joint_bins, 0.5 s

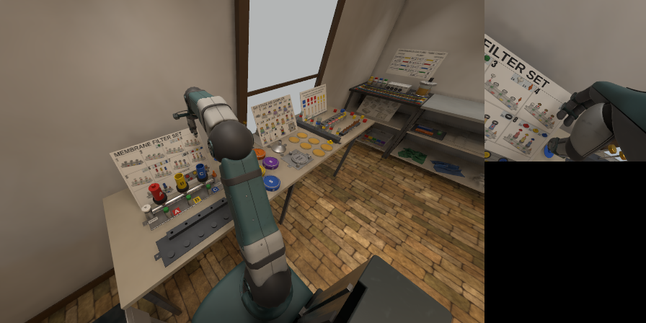R joints 13 30 68 45 0, 719 -131 286, -1 0 -100, 98 -22 -1, 29, tips 15 25 124, 24 69 125, 7 69 125. Torso joints 549. Base. Head -38 41. Camera 6 121 709, 60 -47 -65, -62 -79 0

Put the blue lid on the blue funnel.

145 165 98 120 128 78 128 128 128 128 128 128 128 128 128 128 128 128 128 128 128
